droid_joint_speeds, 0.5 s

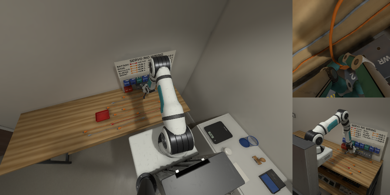R joints 8 62 100 -13 -23 6, 710 -65 50, 65 0 -76, 76 0 65, 38, tips 0 28 100, 8 -5 147, 16 22 108, -15 20 107, -9 -5 148. Torso joints 875. Camera 9 163 950, 53 -19 -83, -33 -95 0

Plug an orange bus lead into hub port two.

[0.00, 0.02, -0.07, -0.02, 0.05, 0.03, 0.76, 0.000, 0.000, 0.000, 0.002, 0.011, -0.001, 0.000, 0.000, 0.000, 0.000, 0.000, 0.000, 0.000, 0.012, -0.004, 0.000]
